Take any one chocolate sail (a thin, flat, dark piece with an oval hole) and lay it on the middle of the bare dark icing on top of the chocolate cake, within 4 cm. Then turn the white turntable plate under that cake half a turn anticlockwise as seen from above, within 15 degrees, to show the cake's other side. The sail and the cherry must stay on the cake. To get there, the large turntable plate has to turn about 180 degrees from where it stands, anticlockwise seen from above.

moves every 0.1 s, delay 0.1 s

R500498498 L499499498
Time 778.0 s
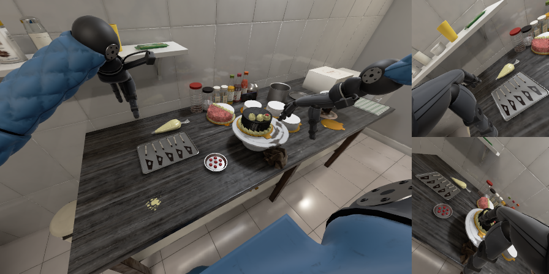C542 R580577354500600500453500588096t517487622i529606624m506607625r482607621e613483275 L443560359500600500547500412096t517513622i529394623m506393625r482393621e414542276

Rm500498500
Rm500481499r501490501
Rm500456486r504458495
Ri500499500m500444464r505436468
Rm500457457r504447448 L500498498
Rm500480468r501475453
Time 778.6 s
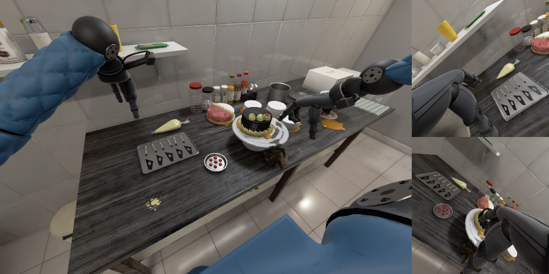C542 R580577354500600499453500588073t517487622i529605624m506549593r487544593e613483275 L443560359500600500547500412096t517513622i529394623m506393625r482393621e414542276

Rr500496475
Rm500498493r500500492
Rm500500495r500500497
R499499499m500500496
R497499500501499501500
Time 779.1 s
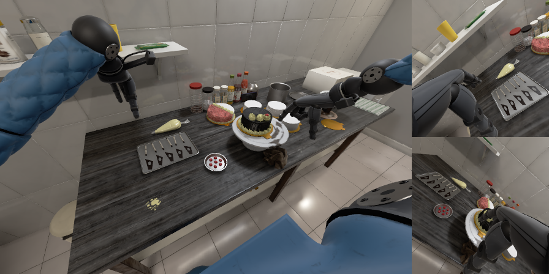C542 R580577354500600500453500588071t517487622i529605624m506544575r487540567e613483275 L443560359500600500547500412096t517513622i529394623m506393625r482393621e414542276

R495499502503498502500
R493500505504497504500
R490501507505496505500e511513507
R487501509507496506500e511515508
R485500512509495507500e515520509
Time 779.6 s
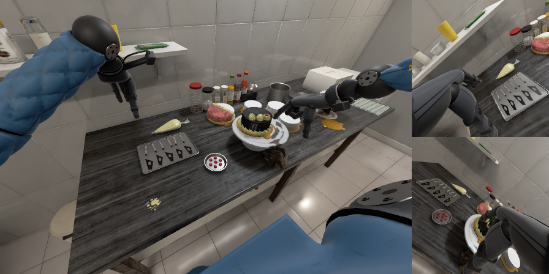C542 R575578358492599508448489585071t517487622i529605624m506544575r487540567e618489277 L443560359500600500547500412096t517513622i529394623m506393625r482393621e414542276

R483500514510495508500e517525510
R481501516511495508500e517529512
R479501517512496508500e517533514
R478501519513497508500
R477501520513497507500e514539518
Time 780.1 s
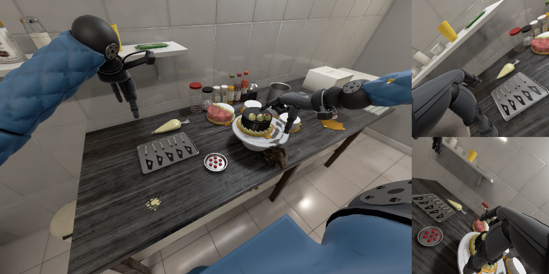C542 R563579369475593527445464575071t517487622i529605624m506544575r487540567e627506283 L443560359500600500547500412096t517513622i529394623m506393625r482393621e414542276

R475502520513498505500e511541520
R473504519512499504500e508543522
R472505518510500503500e504544524
R470506517509500501500e499543526
R467508514508499499500e494543527
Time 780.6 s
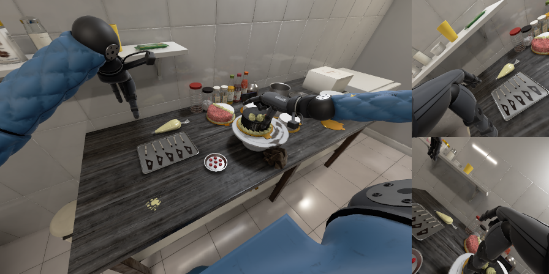C542 R548582381468584544447445565071t517487622i529605624m506544575r487540567e630529295 L443560359500600500547500412096t517513622i529394623m506393625r482393621e414542276

R464509511506498498500e491542528
R462508508505497496500
R460508504504496495500
R459509500502495494500
R458507497501494493500
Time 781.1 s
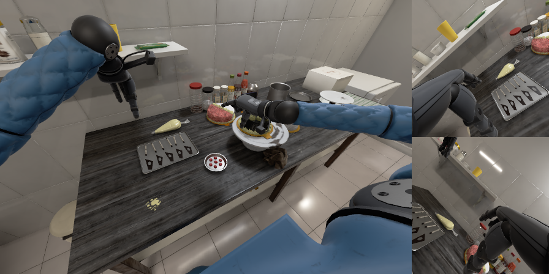C542 R527587386471583548439445557071t517487622i529605624m506544575r487540567e622549310 L443560359500600500547500412096t517513622i529394623m506393625r482393621e414542276

R459506493501492492500
R461505490502491492500
R464503489502491493500
R467502488501491494500
R471501487500492494500
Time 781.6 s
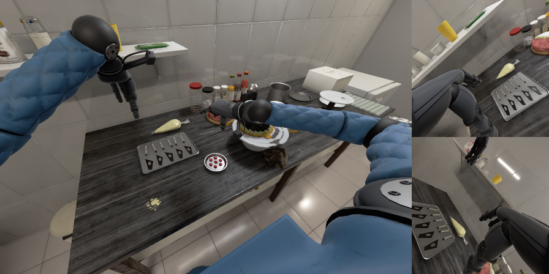C542 R506591381475585546423454544071t517487622i529605624m506544575r487540567e610559321 L443560359500600500547500412096t517513622i529394623m506393625r482393621e414542276

R476500488501493495500
R481499490501494496500
R487498493500495497500
R493498495
R497499497500499500500
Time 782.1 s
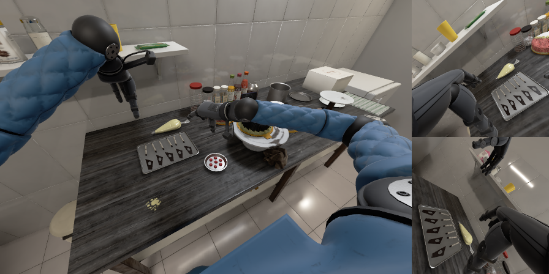C542 R497591377477587544416459536071t517487622i529605624m506544575r487540567e604561325 L444560359500600500547500412096t517513622i529394623m506393625r482393621e414542276

hold
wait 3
R500498498
R500497497
hold
hold
